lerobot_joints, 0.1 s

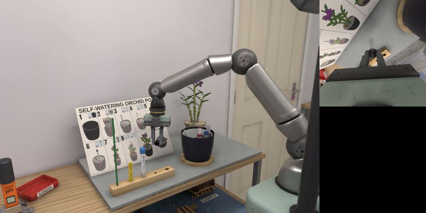R joints -25 33 19 85 -3 65 -95, 468 370 132, -10 9 -99, -68 -74 0, 21. Torso joints 503. Base. Camera -411 906 562, 82 -51 -25, -54 -84 -2
{"j1.pos": -25.2, "j2.pos": 32.5, "j3.pos": 18.7, "j4.pos": 84.8, "j5.pos": -2.6, "j6.pos": 64.8, "j7.pos": -95.2, "grip.pos": 19, "t1.pos": 503.4, "forward.pos": 0.0, "left.pos": 0.0, "turn_left.pos": 0.0}

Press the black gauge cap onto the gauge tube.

{"j1.pos": -33.3, "j2.pos": 24.8, "j3.pos": 13.1, "j4.pos": 91.4, "j5.pos": -15.7, "j6.pos": 65.3, "j7.pos": -84.1, "grip.pos": 0, "t1.pos": 503.3, "forward.pos": 0.0, "left.pos": 0.0, "turn_left.pos": 0.0}
